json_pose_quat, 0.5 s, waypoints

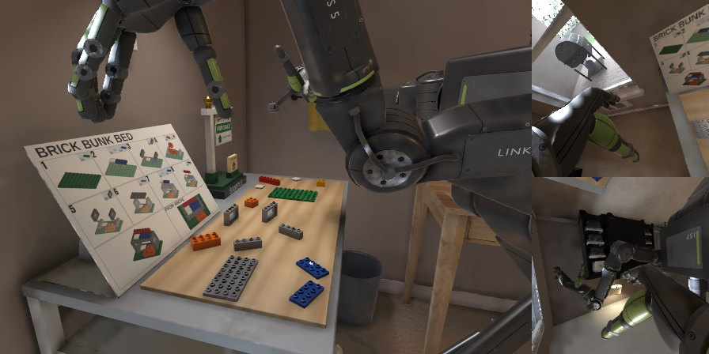R 395 -149 398, 48 75 45, -48 65 -58, 96, tips 15 -12 123, 21 106 124, 4 106 125, -13 107 122, -28 104 102. L 582 135 336, 0 0 -100, -100 0 0, 96, tips 15 12 123, 21 -106 124, 4 -106 125, -13 -107 122, -28 -104 102. Base. Camera 510 443 348, -9 -96 -27, -100 9 0
{"right": {"position": [0.395, -0.149, 0.398], "rotation": [0.842, -0.397, 0.344, 0.123], "gripper": 0.096, "thumb": [0.015, -0.012, 0.123], "index": [0.021, 0.106, 0.124], "middle": [0.004, 0.106, 0.125], "ring": [-0.013, 0.107, 0.122], "little": [-0.028, 0.104, 0.102]}, "left": {"position": [0.582, 0.135, 0.336], "rotation": [0.000, 0.707, -0.707, -0.001], "gripper": 0.096, "thumb": [0.015, 0.012, 0.123], "index": [0.021, -0.106, 0.124], "middle": [0.004, -0.106, 0.125], "ring": [-0.013, -0.107, 0.122], "little": [-0.028, -0.104, 0.102]}, "base": [0.000, 0.000, 0.000]}

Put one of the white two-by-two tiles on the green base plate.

{"right": {"position": [0.509, -0.204, 0.392], "rotation": [0.685, 0.006, 0.708, 0.172]}, "left": {"rotation": [0.000, 0.707, -0.707, -0.002]}}
